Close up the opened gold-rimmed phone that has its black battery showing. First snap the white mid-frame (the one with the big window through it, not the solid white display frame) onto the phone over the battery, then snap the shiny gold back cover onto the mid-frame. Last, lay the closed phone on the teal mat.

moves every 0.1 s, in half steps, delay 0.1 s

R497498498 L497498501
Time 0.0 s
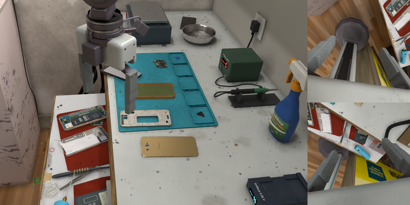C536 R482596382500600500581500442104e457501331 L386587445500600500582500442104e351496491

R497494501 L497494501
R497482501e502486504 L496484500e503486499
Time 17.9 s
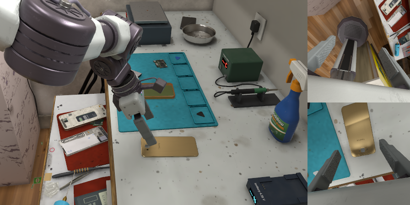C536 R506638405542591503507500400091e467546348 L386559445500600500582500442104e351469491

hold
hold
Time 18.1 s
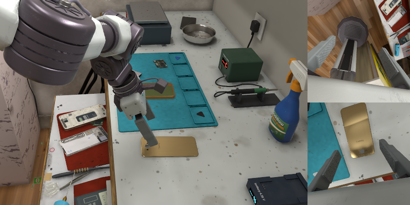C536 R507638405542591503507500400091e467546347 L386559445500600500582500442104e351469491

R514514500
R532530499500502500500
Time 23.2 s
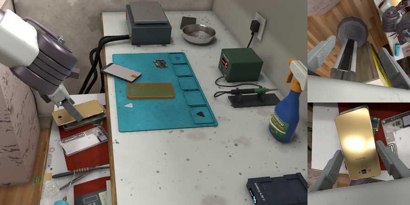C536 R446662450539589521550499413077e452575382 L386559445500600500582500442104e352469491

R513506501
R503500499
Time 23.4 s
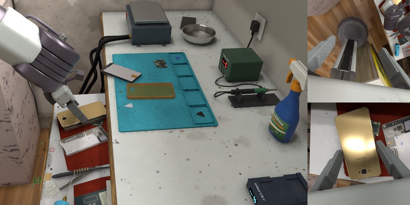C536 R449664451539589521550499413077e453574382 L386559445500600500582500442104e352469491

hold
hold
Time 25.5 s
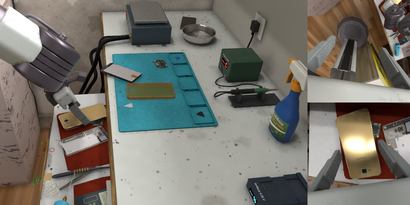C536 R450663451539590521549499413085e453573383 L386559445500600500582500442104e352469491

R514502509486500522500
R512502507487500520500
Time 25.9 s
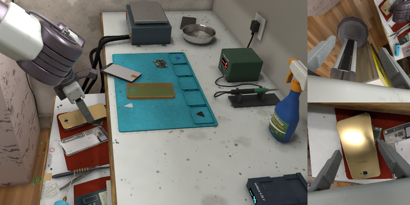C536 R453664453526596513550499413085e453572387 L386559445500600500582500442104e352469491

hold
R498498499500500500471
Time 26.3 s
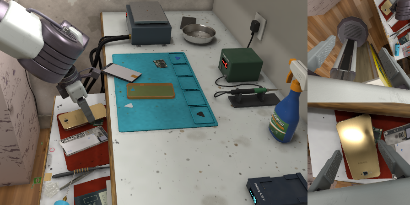C536 R453664453525596513550499413083e453572387 L386559445500600500582500442104e352469491

hold
hold
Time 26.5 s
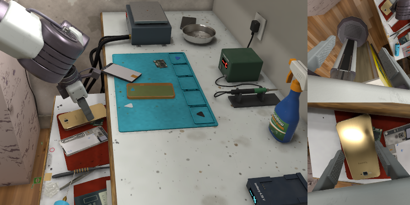C536 R453664453525596513550499413062e453572387 L386559445500600500582500442104e352469491

hold
hold
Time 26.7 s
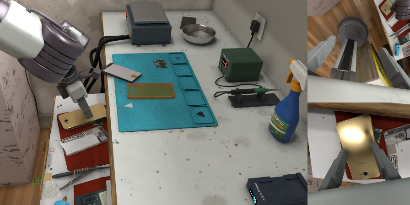C536 R453664453525596513550499413056e453572387 L386559445500600500582500442104e352469491

R498506499
R500514500
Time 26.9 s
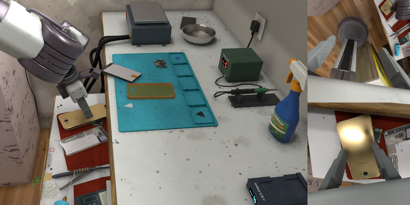C536 R453664453525596513550499413056e453572387 L386559445500600500582500442104e352469491

R500516500
R500512500
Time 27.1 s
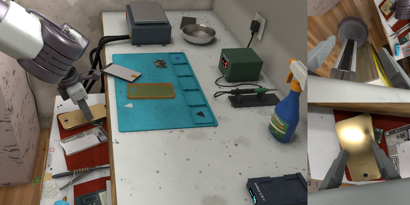C536 R453666453525596513550499413056e453573388 L386559445500600500582500442104e352469491

R498514499
R498520499
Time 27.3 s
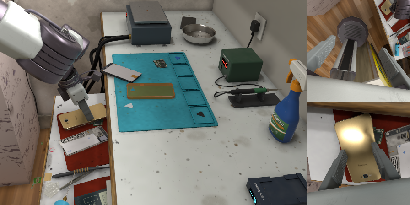C536 R453666453525596513550499413056e452573388 L386559445500600500582500442104e352469491

R498524499
R498526499
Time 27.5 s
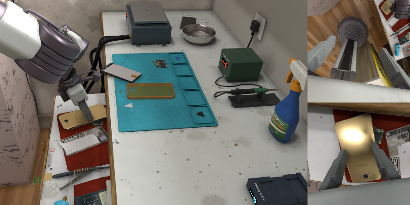C536 R453666453525596513550499413056e452573388 L385559444500600500582500442104e352469491

R498528499
hold
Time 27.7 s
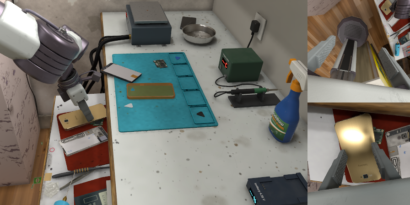C536 R453666453525596513550499413056e452573388 L385559444500600500582500442104e352469491

hold
R499518497
R499508497
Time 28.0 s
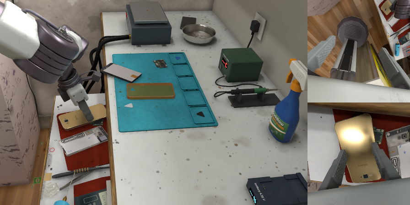C536 R453666453525596513550499413056e452573388 L385559445500600500582500442104e352469491

R498498499
R497488498
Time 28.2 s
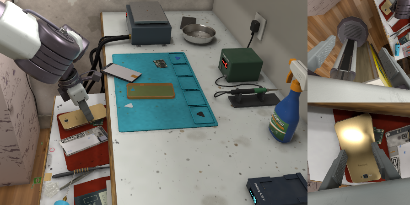C536 R453666453525596513550499413056e452573388 L386560445500600500582500442104e351469491

R495484497
R492482495501502498531
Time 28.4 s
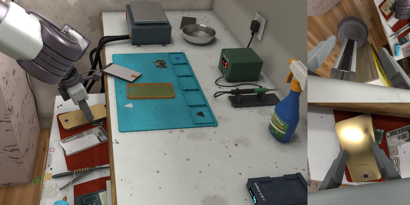C536 R453665453525596513550499413056e453573387 L386559445500600500582500442104e351469491

R492488495
R494494498500500500500
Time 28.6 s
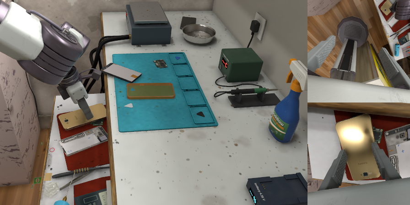C536 R453664453525596513549499413059e453573387 L386559445500600500582500442104e352469491

hold
hold
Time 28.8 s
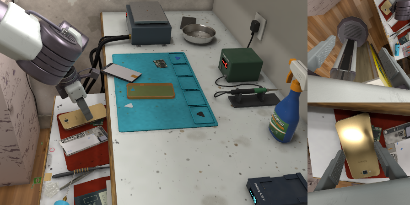C536 R452664453525596513549499413076e453573387 L386559445500600500582500442104e352469491

hold
R498500499
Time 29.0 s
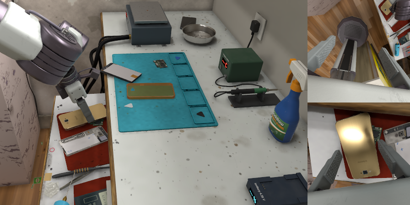C536 R452664453525596513549499413087e453573387 L386559445500600500582500442104e352469491

R498508499
R498518499
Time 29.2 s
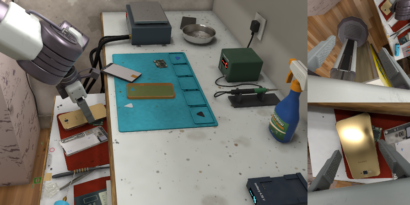C536 R452664453525596513549499413087e452573387 L386559445500600500582500442104e352469491

R498514499
hold
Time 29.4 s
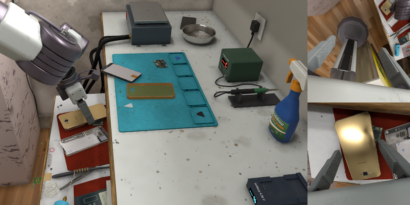C536 R452666453525596513549499413087e452574387 L386559445500600500582500442104e352469491

hold
hold
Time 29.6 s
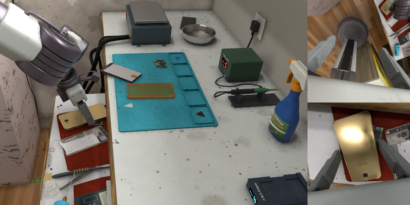C536 R453666453525596513549499413087e452574387 L386559445500600500582500442104e352469491

hold
R498498499500500500486
hold
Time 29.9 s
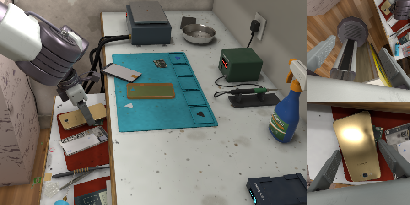C536 R453666453525596513549499413087e452574387 L386559445500600500582500442104e352469491

hold
hold
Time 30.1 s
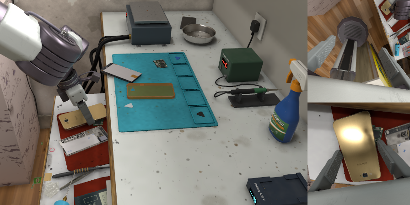C536 R453666453525596513549499413078e452574387 L386559445500600500582500442104e352469491

R497498501501500498493
hold
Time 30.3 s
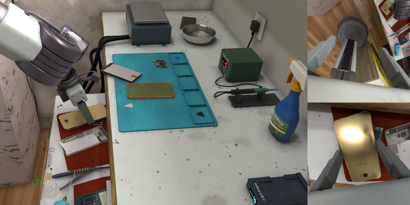C536 R453666453525596513549499413078e452574387 L386559445500600500582500442104e352469491

R496496500
R489488498500500500500e503494507
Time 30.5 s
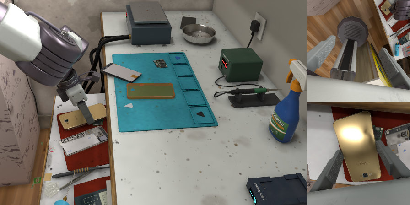C536 R453666453525596513549499413077e452574387 L386559445500600500582500442104e352469491

R481476497
R469460497
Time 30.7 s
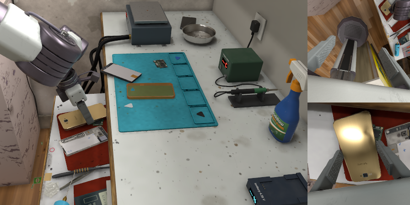C536 R451665452525596513550499413077e452573387 L386559445500600500582500442104e352469491

R459446493
R470426495
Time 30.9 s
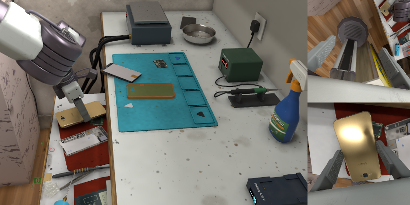C536 R449662452525596513549499413077e452573387 L386559445500600500582500442104e352469491

R489414498e519470531
R502424501e530450538
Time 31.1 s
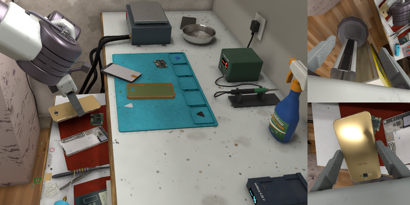C536 R445653451525596514550500413077e454571389 L386559445500600500582500442104e352469491

R503444499e533442537
R500470500e522460526
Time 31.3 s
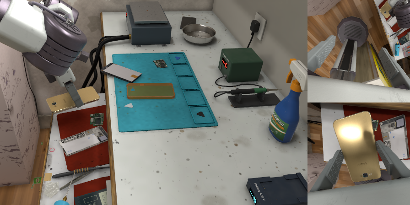C536 R446646451525596514550500413077e457565392 L386559445500600500582500442104e352469491

R498488499
hold
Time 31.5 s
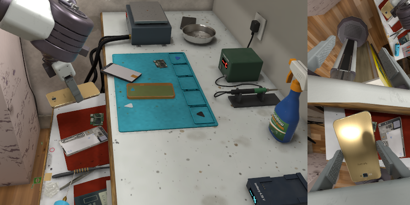C536 R446644452525596514549499413077e458563393 L386559445500600500582500442104e352469491

hold
hold
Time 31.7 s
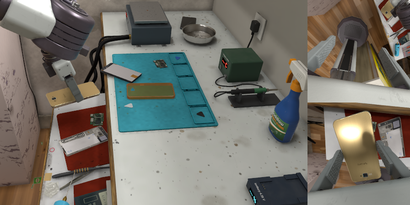C536 R446644451525596513549499413077e459563394 L386559445500600500582500442104e352469491

R529496492500506500500e517478492
R563496483499510502500e530464474
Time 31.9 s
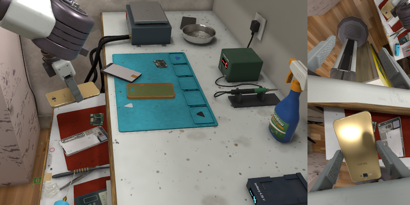C536 R448644451525596513548499412077e460562393 L386559445500600500582500442104e352469491

R594496474499516502500e534464458
R605498469499518502500e527472453
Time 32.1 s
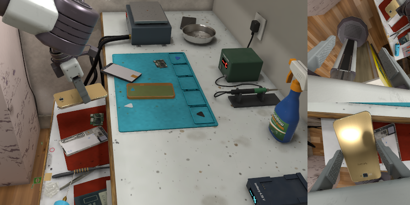C536 R457644449525596511544499410077e463558389 L386559445500600500582500442104e352469491

R609496470502518501500
R611494471502518501500
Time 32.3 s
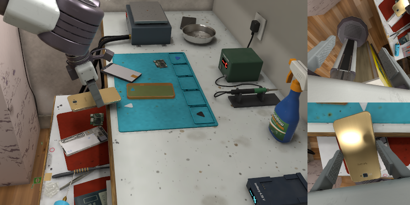C536 R469644445524597509537500407077e466555384 L386559445500600500582500442104e352469491

R609494470499518502500
R611494471499518502500
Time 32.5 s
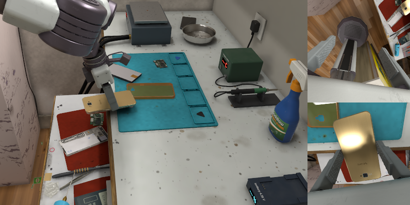C536 R478644443524597508533500406077e467554382 L386559445500600500582500442104e352469491

R606494470500518500500
R601496471500518500500
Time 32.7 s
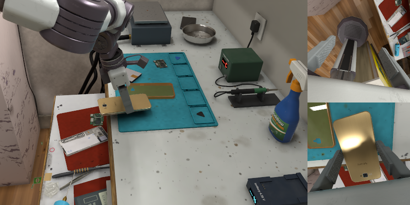C536 R490644440524597506527499404077e468552380 L386559445500600500582500442104e351469491

R576500477500514500500
R550508484500510500500
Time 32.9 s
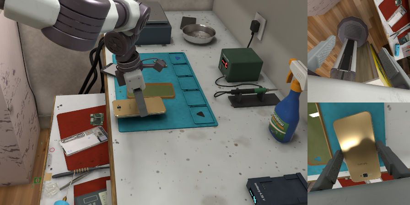C536 R502644437523597504520500402077e469550380 L386559445500600500582500442104e351469491

R523516493
R508520498
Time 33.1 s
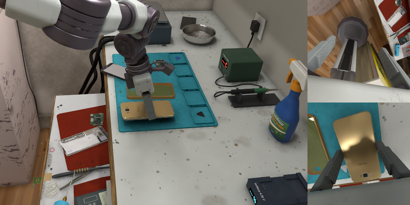C536 R505645436523597504518500402077e469550381 L386559445500600500582500442104e351469491

R501522498
R498522496
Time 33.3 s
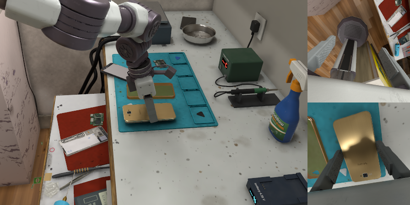C536 R506649436523597504517500402077e468552383 L386559445500600500582500442104e351469491

R497512498
hold
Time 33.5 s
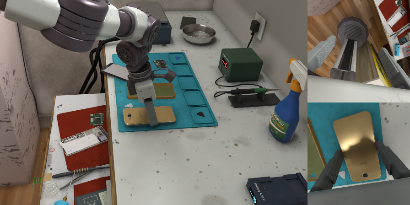C536 R506650436524597504518500402077e467553383 L386559445500600500582500442104e351469491

hold
hold
R496498500500500500510
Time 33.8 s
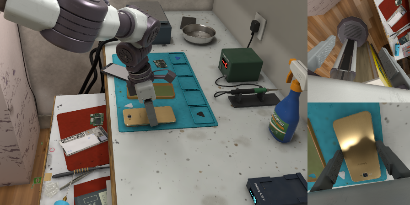C536 R506650436524597504518500402077e467553383 L386559445500600500582500442104e351469491

R496498500500500500507
hold
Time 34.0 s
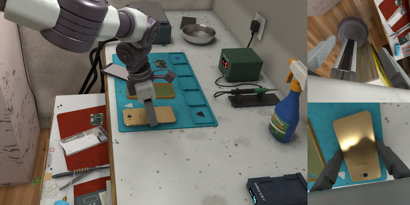C536 R506651436524597504518500402084e467553383 L386559445500600500582500442104e351469491

hold
R496486500500500500505
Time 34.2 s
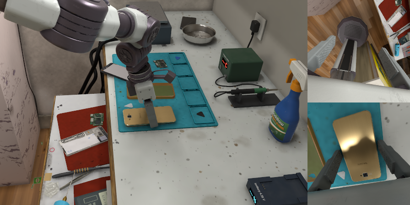C536 R506651436524597504518500402084e467553383 L386559445500600500582500442104e351469491

R494464498
R482444498500502500510
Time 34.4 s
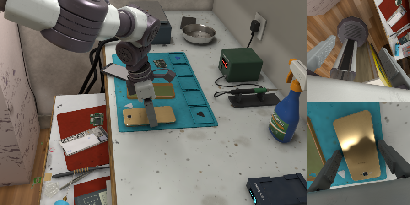C536 R506648436523597504518500402089e468552382 L386559445500600500582500442104e351469491

R462434493
R444434491500500500508
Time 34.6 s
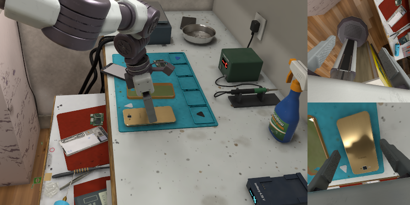C536 R502641436524597504517500401096e469549379 L386559445500600500582500442104e351469491

R441438489
R447448490498500499504
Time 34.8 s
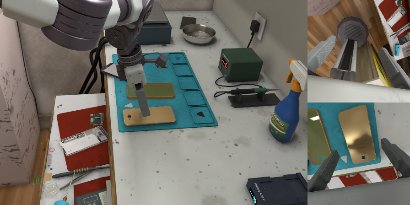C536 R498636435524597504517500402102e470548376 L386559445500600500582500442104e351469491

R462462493e508480498
R475478494e508480503
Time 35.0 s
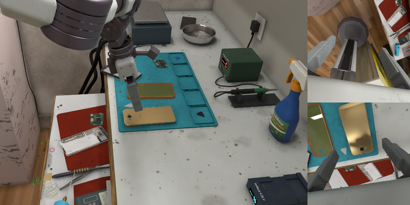C536 R492630434525597504517500401104e471545374 L386559445500600500582500442104e351469491

R488490497
R494496498
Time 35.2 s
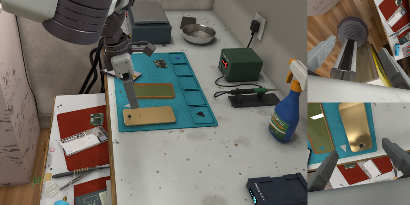C536 R491629433524597504517500401104e472544374 L386559445500600500582500442104e351469491

hold
hold
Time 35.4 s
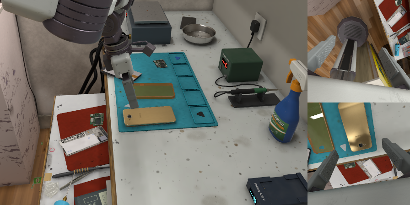C536 R491629433524597504517499401104e472544374 L386559445500600500582500442104e351469491

hold
hold
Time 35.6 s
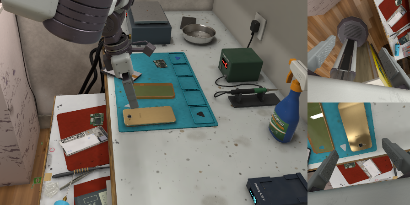C536 R491629433524597504517499401104e472544374 L386559445500600500582500442104e351469491

hold
hold
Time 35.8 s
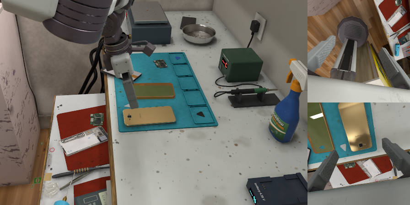C536 R491629433524597504517499401104e472544374 L386559445500600500582500442104e351469491

hold
